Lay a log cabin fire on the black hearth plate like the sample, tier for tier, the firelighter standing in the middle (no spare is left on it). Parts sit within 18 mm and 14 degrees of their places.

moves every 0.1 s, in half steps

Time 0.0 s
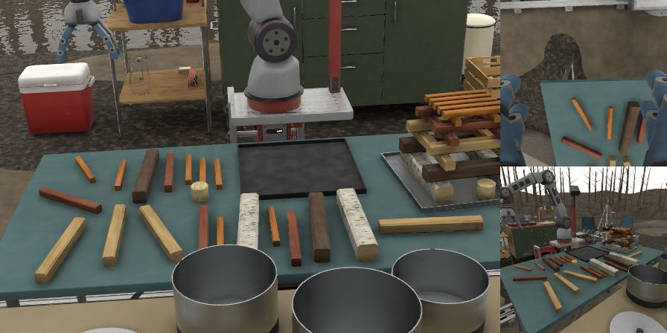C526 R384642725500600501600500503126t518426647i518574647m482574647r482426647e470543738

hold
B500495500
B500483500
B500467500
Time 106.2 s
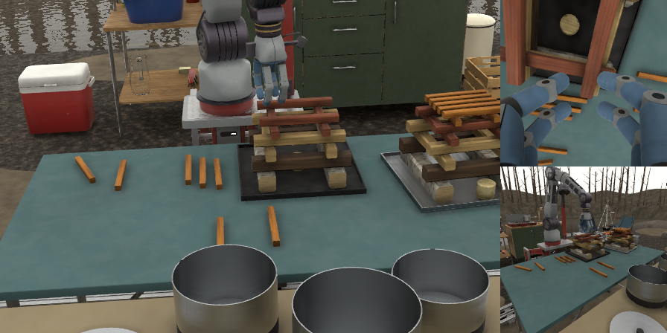C526 R504649649500600500530500405028t518478646i518522646m482523647r482478646e481536725

R402520512500462500500
R402526512500464500500
R404526513499464502500
R405528511501462503500
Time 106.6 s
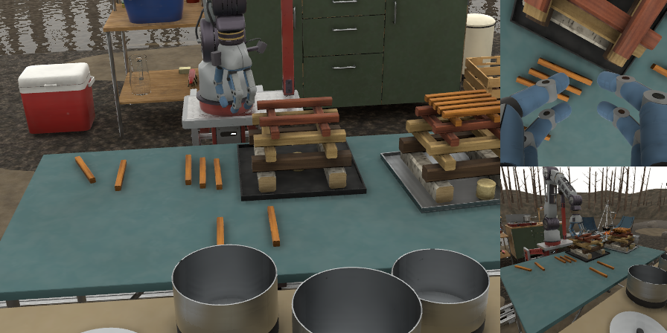C526 R483654651501600500555499416028t518478646i518522646m482523647r482478646e477536728

R405532511501462503500
R406534512499462502500
R406534512499462502500
R407538510501462503500
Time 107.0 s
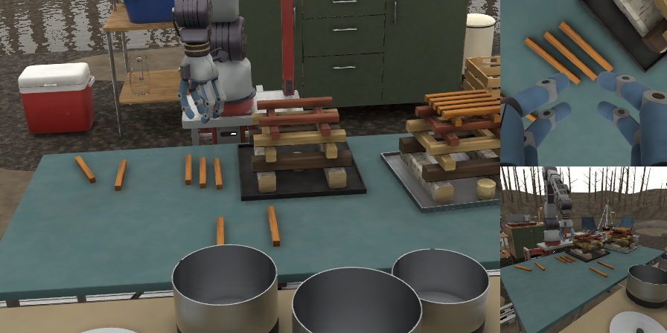C526 R462661654501600500576499435028t518478646i518522646m482523647r482478646e473536724

R407538510501462503500
R407538510499462502500
R409540511499462502500
R409542511499462502500
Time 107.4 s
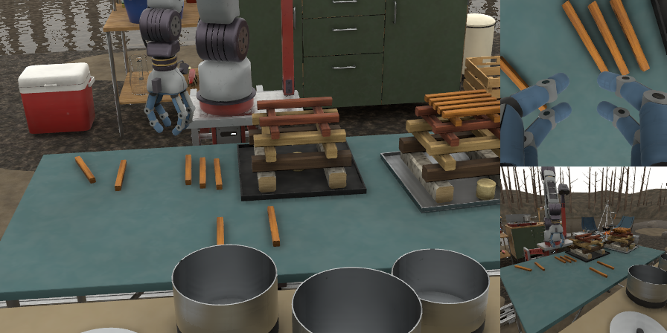C526 R442670656501600500591499458028t518478646i518522646m482523647r482478646e465538717

R409544511499462502500
R409544511501464503500
R412546510501464503500
R415548510499462502500
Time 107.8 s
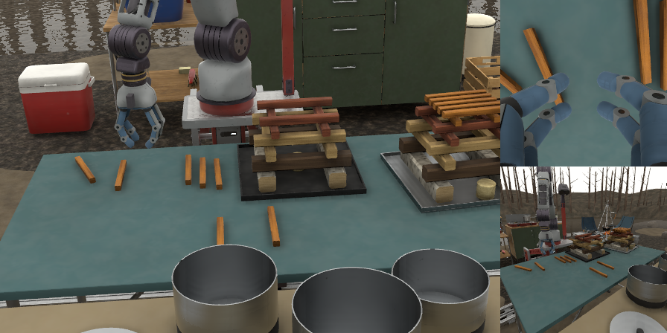C526 R423679658500600500599500484028t518478646i518522646m482523647r482478646e454543709

R422550509500464500500
R439544507502476501500
R459536504501486503500
R478520502
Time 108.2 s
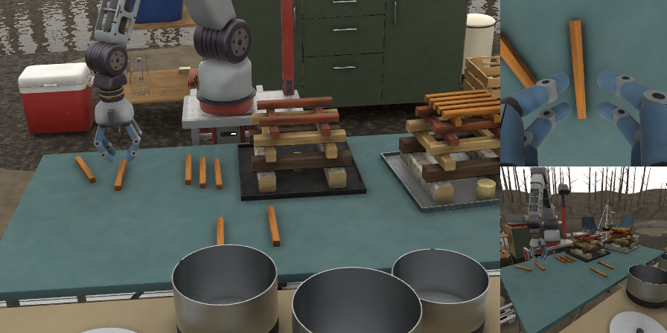C526 R409689660500600500600500504028t518478646i518522646m482523647r482478646e443548702

R493508501
hold
hold
R502524501
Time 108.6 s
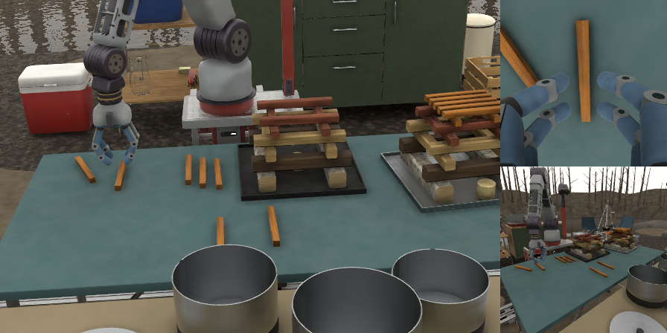C526 R409690660500600500600500504028t518478646i518522646m482523647r482478646e442549702

R503548502
R502550501
R500536500t500500501i500499501m500498500r500501501
R500524500t500504501i500496501m500494500r500504501
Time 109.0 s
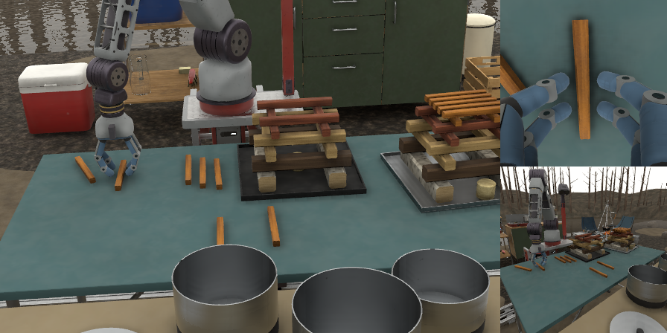C526 R409699660500600500600500504028t518478646i518522646m482522647r482478646e438554696

R502514501t500507500i500492500m500491500r500508500
R500506500t500505500i500494500m500495500r500506500
Rt500506500i500494500m500494500r500506500
Rt500505500i500495500m500496500r500505500
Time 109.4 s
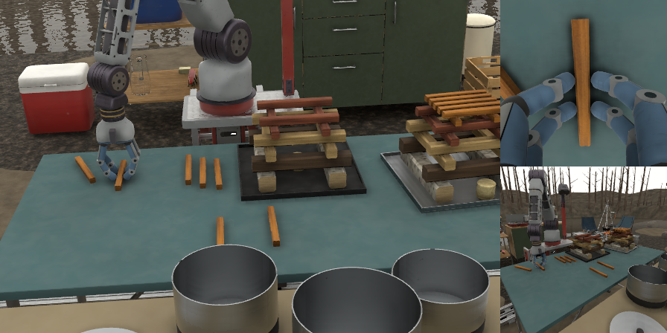C526 R409701660500600500600500504015t518484647i518515647m482515647r482485647e437555695

Rt500504499i500494498m500494498r500506498
Rt500507497i500489495m500488495r500512495
Rt500510495i500483492m500483492r500516492
R502494501
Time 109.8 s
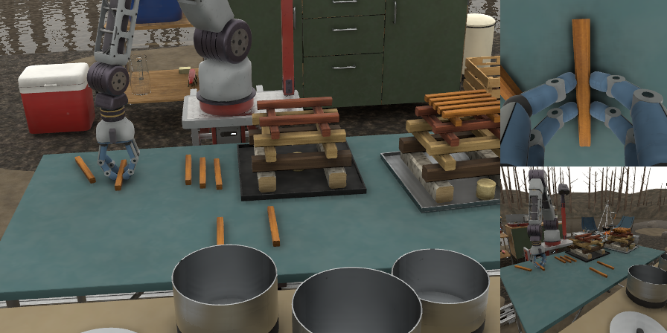C526 R409701660500600500600500504010t518487646i518513646m482513646r482487646e437555695

R506464501i500485493
R516432500
R544420499
R571426501
